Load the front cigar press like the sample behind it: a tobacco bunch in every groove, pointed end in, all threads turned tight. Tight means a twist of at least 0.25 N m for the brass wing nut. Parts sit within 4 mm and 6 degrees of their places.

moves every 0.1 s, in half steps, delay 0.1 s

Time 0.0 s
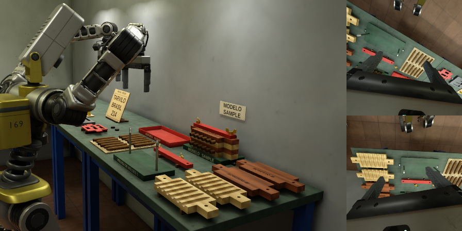C511 R462541585500600500427500568110e461499515 L427537641500600500426500567110e357497651

hold
B500500495
B500500482
R501500498 B500500465
L502500496 B500500450
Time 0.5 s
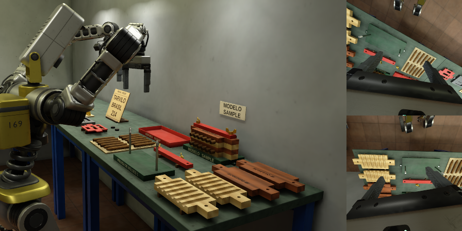C511 R463541580500600500430500572110e459499509 L431537638500600500430500571110e362497652

B500500440
R501500498 B500500436
B500500438
B500500445
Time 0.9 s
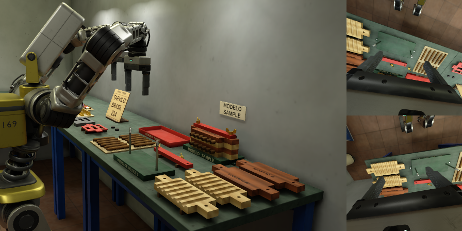C511 R465541561500600500445500584110e447499492 L444537623500600500445500583110e379497650

B500500456
B500500471
R500500502 B501500488
R499500504 L499500504 B507500499
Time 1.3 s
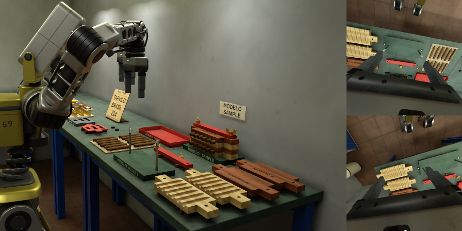C511 R464541551500600500454500589110e440499484 L450537615500600500453500588110e388497648

B520500502
B534500501
B546500500
B554500500
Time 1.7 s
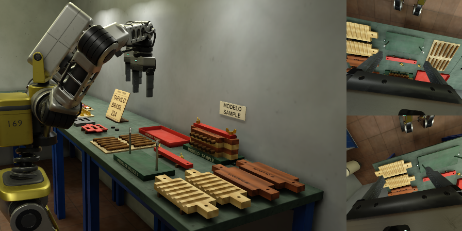C511 R476541558500600500453500588110e452499491 L461537622500600500453500588110e399497655

B558500500
B559500500
B556500500
B549500500
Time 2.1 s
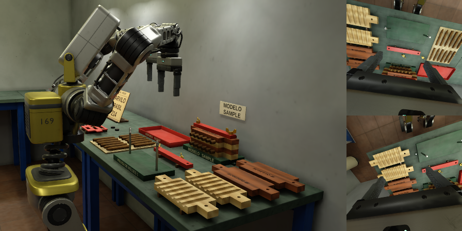C511 R499541570500600500453500588110e475499504 L485537634500600500453500588110e422497667

B538500500
L496498497 B526500500
B512500500
B502500505
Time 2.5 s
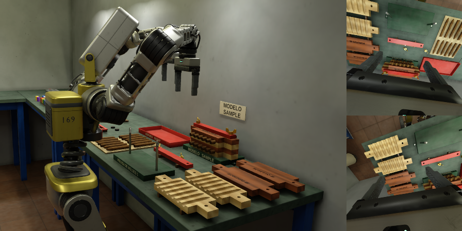C511 R511541577500600500453500588110e486499510 L496537640500600500453500588110e433497673

B499500516
B499500524
B500500520
hold
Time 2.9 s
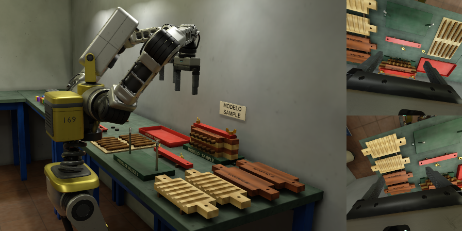C511 R510541582500600500448500586110e490499514 L492537645500600500448500585110e428497674

hold
hold
hold
hold
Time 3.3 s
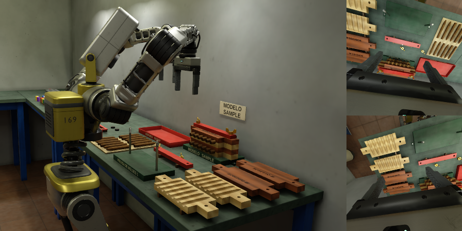C511 R510541582500600500448500586110e490499514 L492537645500600500448500585110e428497674

hold
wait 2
R506500499500500498500
R515500499503502495500
R527502498508504494500
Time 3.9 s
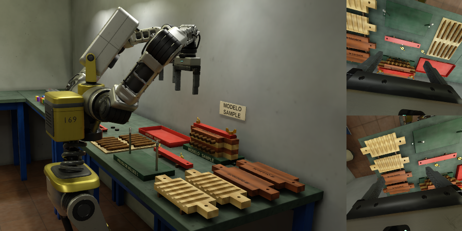C511 R511541582501600500448500586110e490499513 L492537645500600500448500585110e428497674

R538502496508506490500
R551502493509508486500e493506484
R561500491513508480500e492506480
R572498488515508477500e495512476
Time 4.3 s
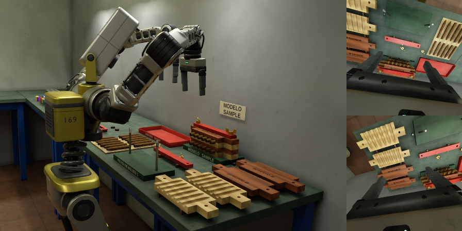C511 R521541580510599507453499588110e489501510 L492537645500600500448500585110e428497674

R582498480516510475500e496516472
R593498472515510471500e496520470
R600496465514510466500e495524468
R606494456512510464500e495526468
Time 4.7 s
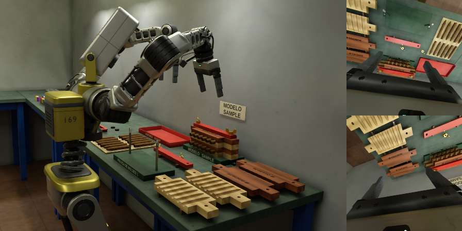C511 R540541575531593517459498591110e488505503 L492537645500600500448500585110e428497674

R612492447511508461500e495530466
R615492438509506459500e496534464
R612494429506506456500e496538464
R607498424500504455500e496542464
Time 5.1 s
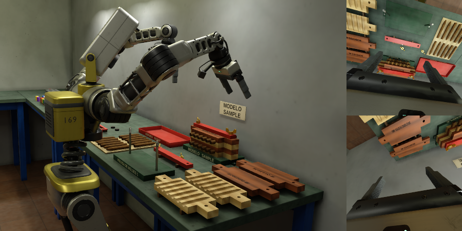C511 R565539562558579521464502593110e488513496 L492537645500600500448500585110e428497674

R603500423496502454500e498546465
R597504425492498453500e499550467
R586512429488494454500e499554469
R576522437481490455500e500558471
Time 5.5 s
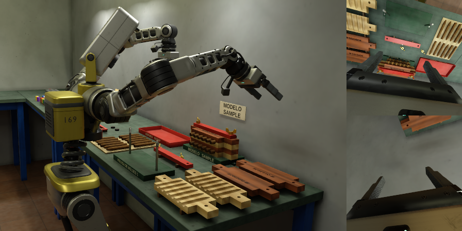C511 R586540546581555519467518593110e487524489 L492537645500600500448500585110e428497674

R564530451477484456500e503560476
R552536471473480457500e504562480
R539538490469476456500e507558487
R527530508463470457500e506552491
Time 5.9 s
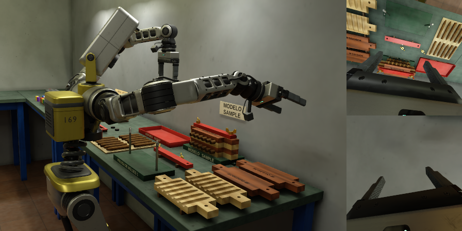C511 R600547536593530523465546582110e488537484 L492537645500600500448500585110e428497674

R514514522457466455500
R500498529454464451500
R488490534446460449500
R479488536437456445500
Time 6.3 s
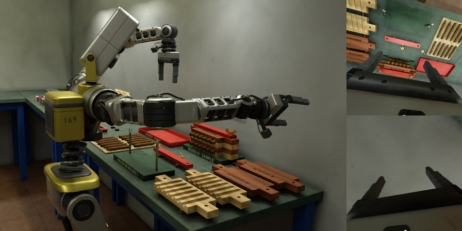C511 R601550542590508542470581550110e489544483 L492537645500600500448500585110e428497674

R471496539427454441500
R465506539424452436500
R461518538425452434500
R457530535427452432500
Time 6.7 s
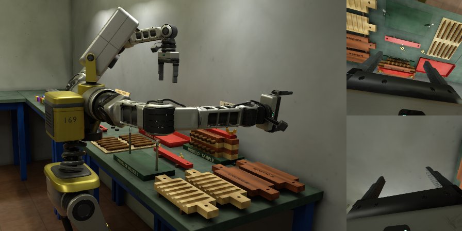C511 R595550550572502570506599492110e489548483 L492537645500600500448500585110e428497674

R453542528429450435500
R452552522430448437500
R451558516435448442500
R452566505438448447500e514518509
